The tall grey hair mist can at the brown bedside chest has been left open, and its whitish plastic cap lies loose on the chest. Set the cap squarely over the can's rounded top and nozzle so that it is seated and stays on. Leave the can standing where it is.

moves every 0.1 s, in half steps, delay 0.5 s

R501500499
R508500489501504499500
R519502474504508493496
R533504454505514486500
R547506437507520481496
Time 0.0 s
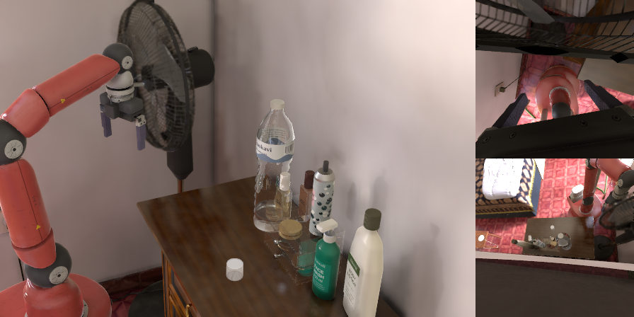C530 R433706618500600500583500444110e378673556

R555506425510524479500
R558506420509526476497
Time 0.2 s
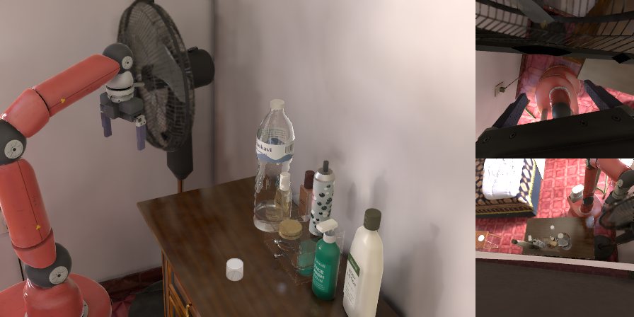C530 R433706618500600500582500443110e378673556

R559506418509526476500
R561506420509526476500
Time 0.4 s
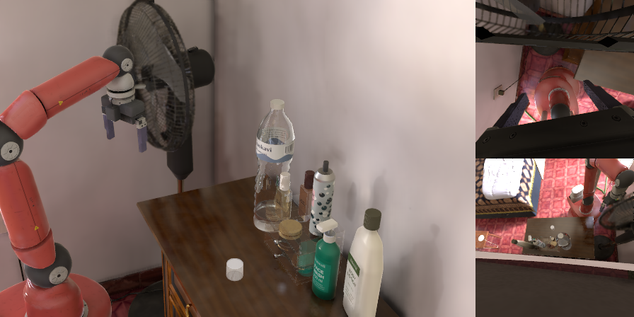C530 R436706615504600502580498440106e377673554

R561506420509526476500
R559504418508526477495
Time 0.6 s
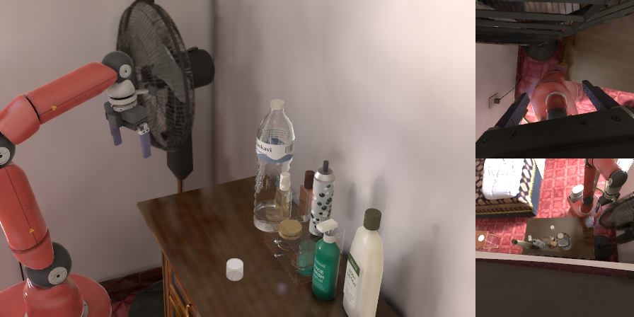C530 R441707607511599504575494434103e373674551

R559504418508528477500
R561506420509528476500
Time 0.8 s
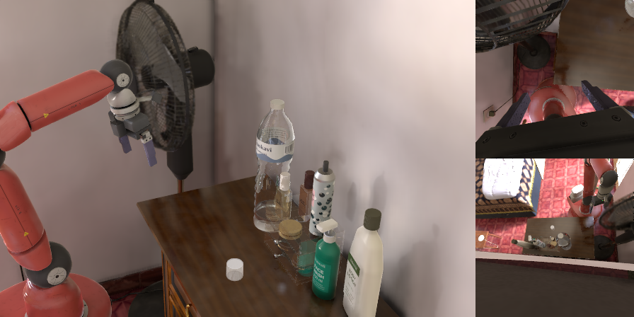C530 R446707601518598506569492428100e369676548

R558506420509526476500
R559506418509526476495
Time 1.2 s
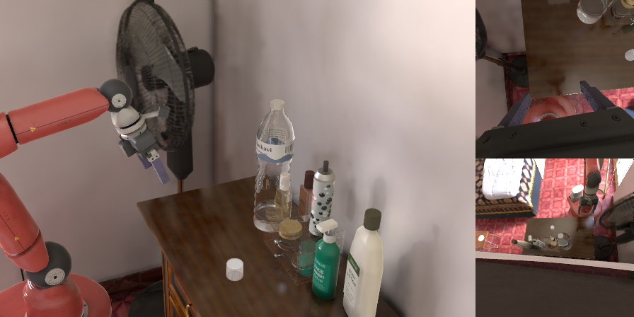C530 R460709582538592507550487414095e362678545

R558506420508526477500e503500494
R558508420509526476500
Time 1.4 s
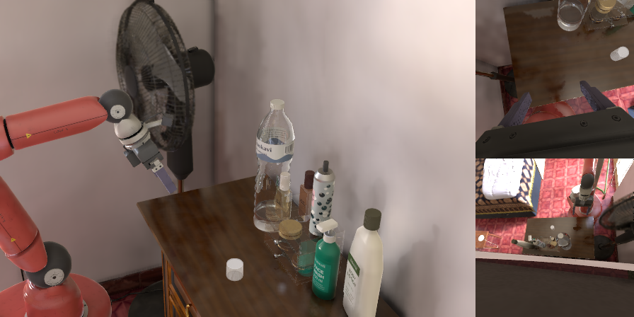C530 R465709575544589507542486410095e359679544

R558512417509528476500
R559520418509528476496
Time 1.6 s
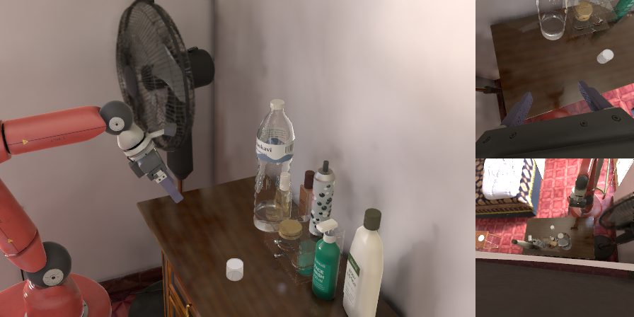C530 R471710567552585506532486406091e358679544

R558528420508526477500
R555534423508524477500
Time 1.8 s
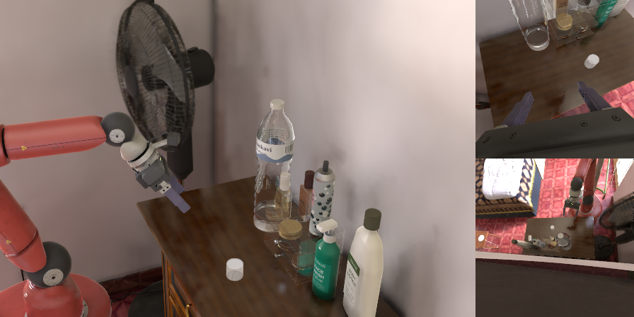C530 R479711555562579502519488403088e358680544

R545532433508522480500
R533528451505516486500
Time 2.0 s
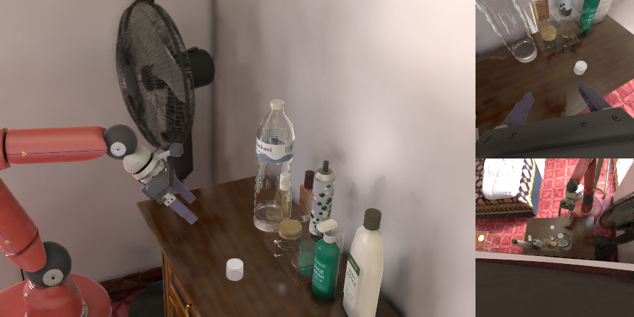C530 R485711547568573499509491401088e359679544

R519516474503510491500
R508506491
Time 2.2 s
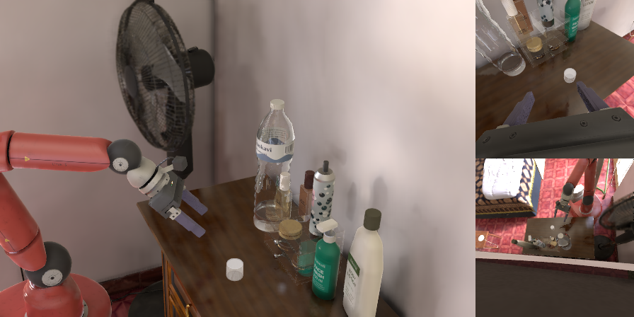C530 R491714538574567494498494400084e361678545

hold
R501500501
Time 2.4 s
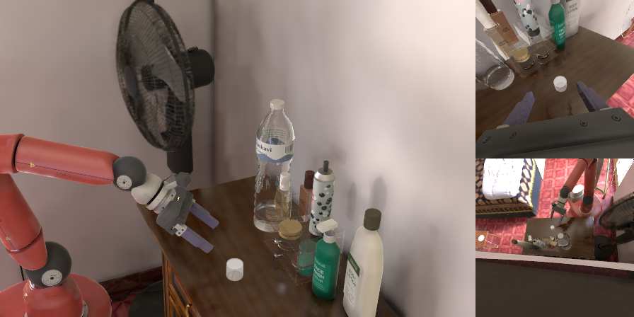C530 R496717531577563491491497400084e364677547

hold
hold
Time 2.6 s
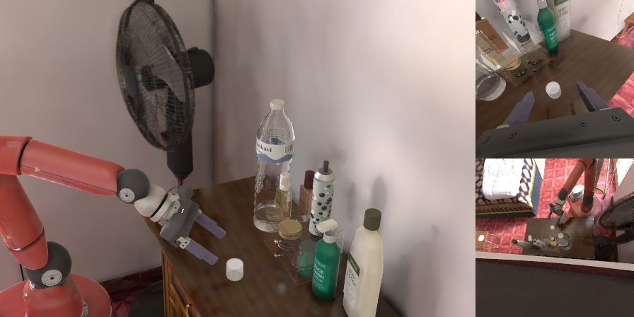C530 R500720525580558487484500401084e367676548

hold
R503500503
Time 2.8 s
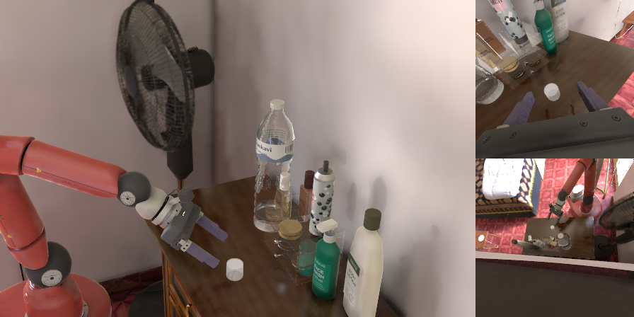C530 R500721524581557486483500402084e368676548

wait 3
R509508508
R519518515500500500497
R531534514
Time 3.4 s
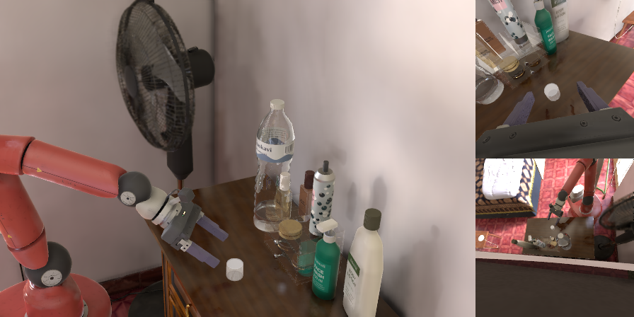C530 R501721525581557486483500402084e369676549

R537546508500500500486
R534550502
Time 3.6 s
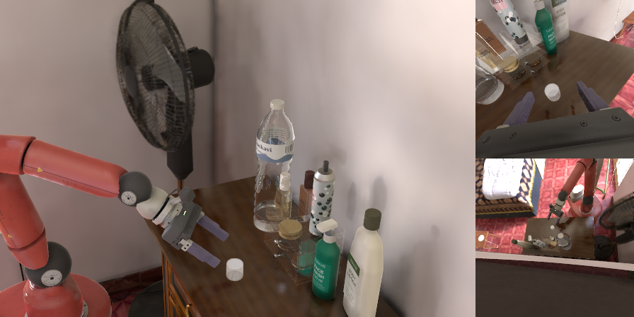C530 R501721525581557486483500402084e369676549

R527544498500500500490
R520536497
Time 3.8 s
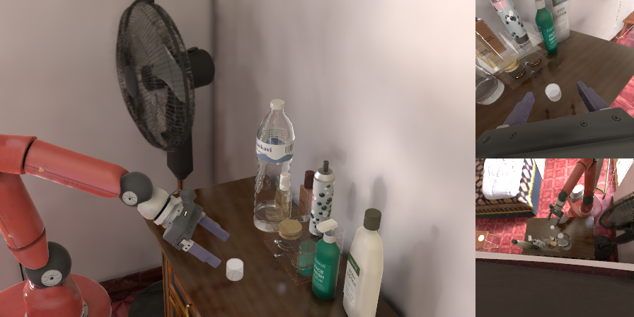C530 R502722526581557486483500402084e369675549

R514528497
R507514498
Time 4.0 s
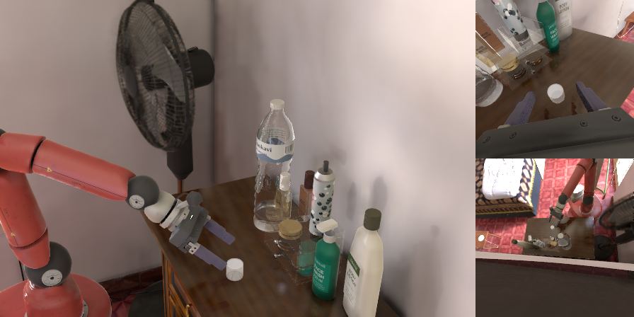C530 R505726527581557486483500402074e373674550

R503504500
hold
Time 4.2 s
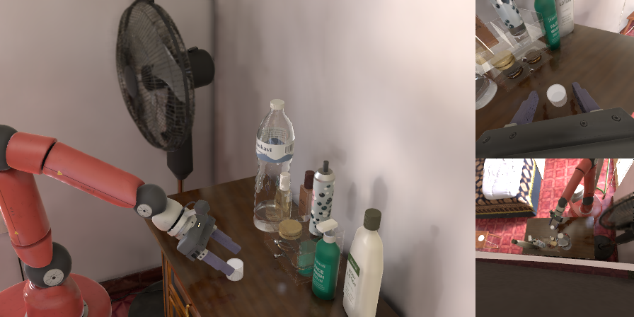C530 R509731527581558486483500402060e378674551

R500500500499500499477
hold
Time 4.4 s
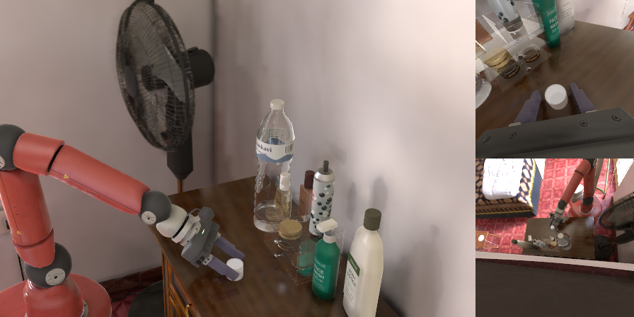C530 R511735527581557486483501402057e382673551

hold
hold
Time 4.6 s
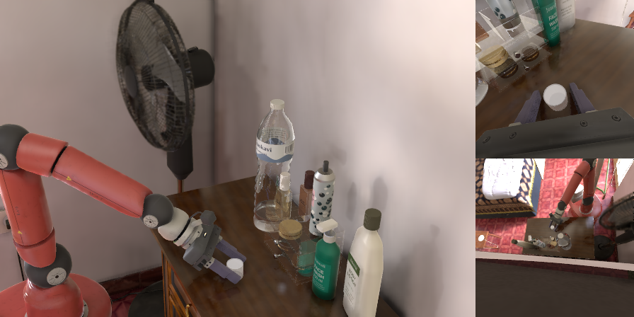C530 R511736526581558486483501402057e384673551

hold
hold
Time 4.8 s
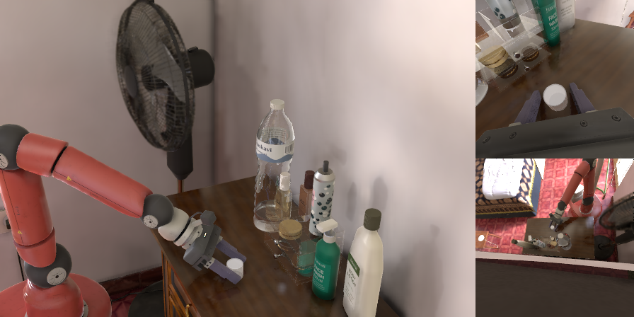C530 R512736526581557486483500402056e384673551

R499494501
R499482501e499484499
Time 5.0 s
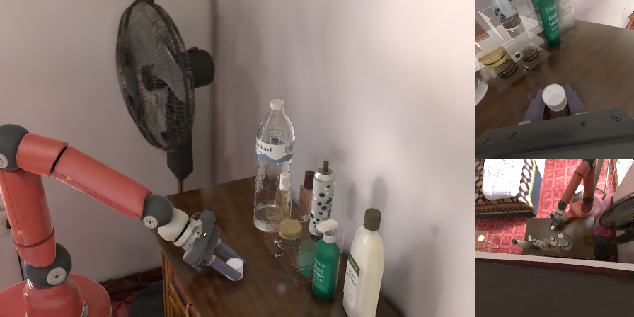C530 R512736526581557486483500402037e384673551

R500466500e501466499
R501452501e500456500
R500446500e497456500
R500450500e499456499
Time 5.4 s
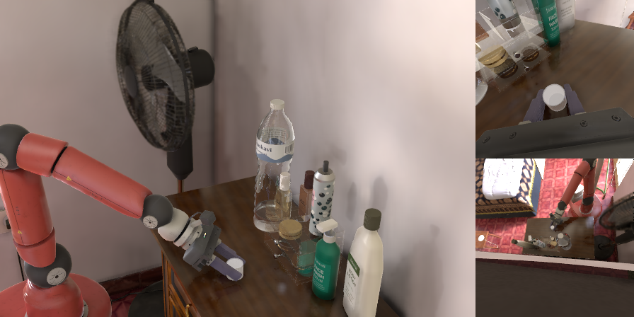C530 R511736526581557486483500402036e384673551

R500456500e500456500
R500466503e503456500
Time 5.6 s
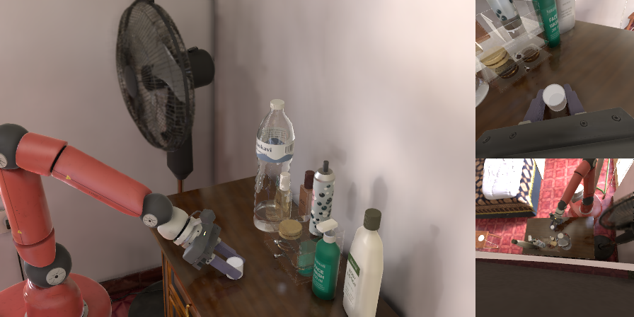C530 R511734526581557486483500402036e383672551

R499480501e506468500
hold
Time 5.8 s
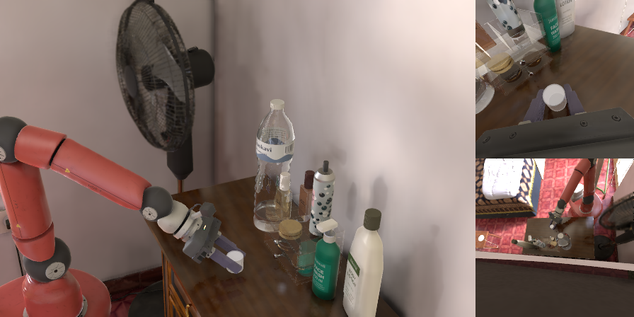C530 R512729526581557486483500402036e383667551

hold
hold
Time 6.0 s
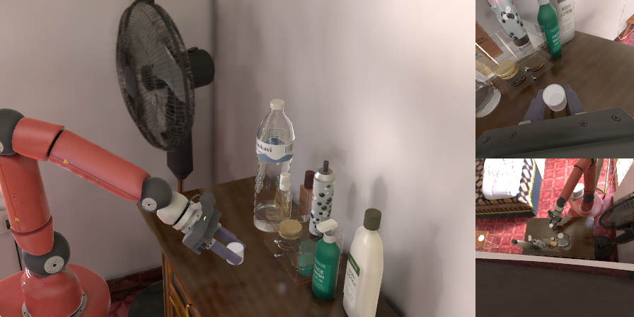C530 R511724526581557486483500402036e383663551

hold
R500494500
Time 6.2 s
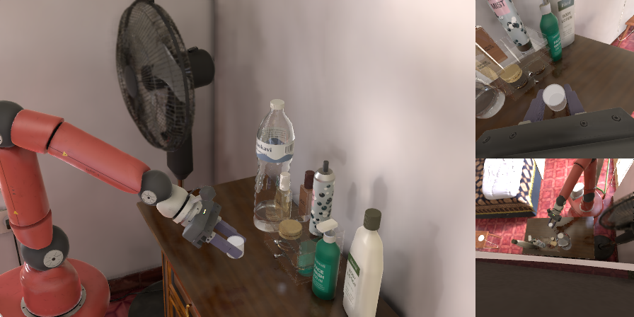C530 R511720526581557486483500402036e383658551

R501478501
R504456501
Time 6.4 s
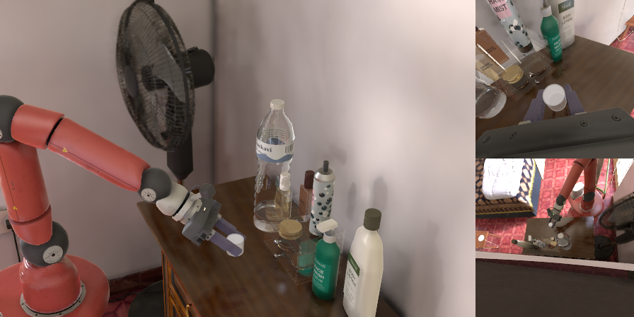C530 R511719526581557486483500402036e384656551

R516430504
R527412507
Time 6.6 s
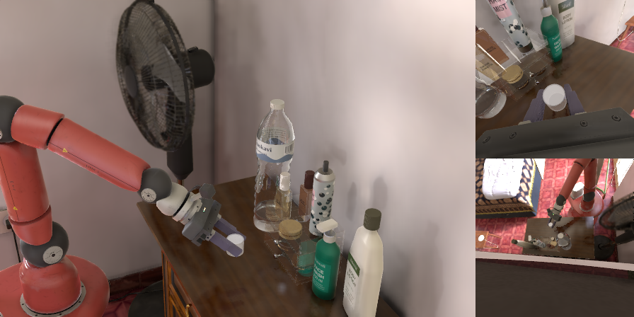C530 R511719526581557486483500402036e384656551

R541408512
R550410515500498500500
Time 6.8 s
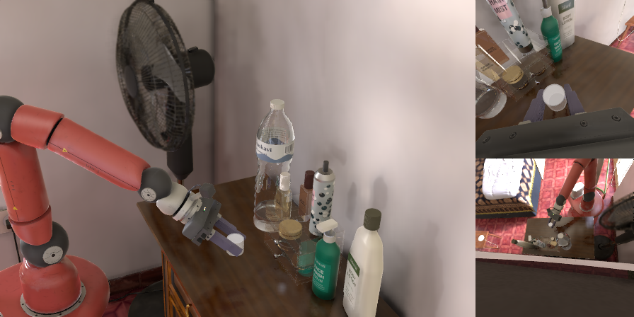C530 R511719526581557486483500402036e384656551

R555410515
R557410513
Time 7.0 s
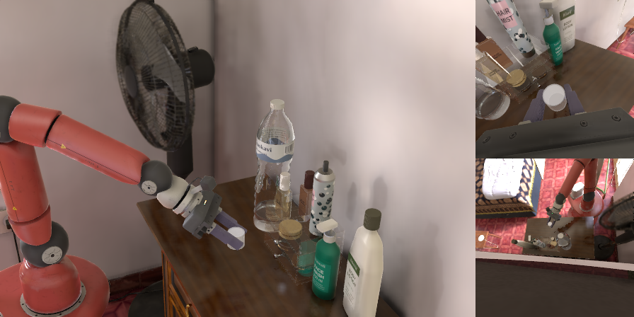C530 R512715527581557486483500402036e383656551

R558412514500500500500
R563414516
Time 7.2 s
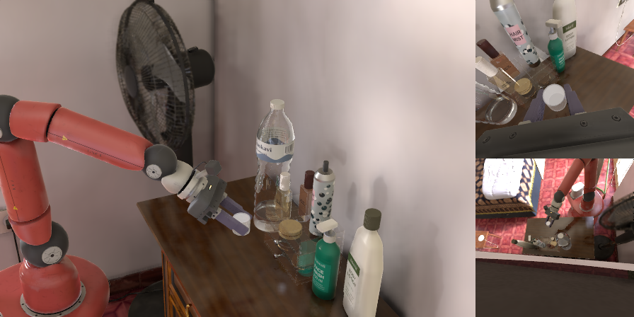C530 R514705527581557486483500402036e383656552

R568420519
R574426518499498499500
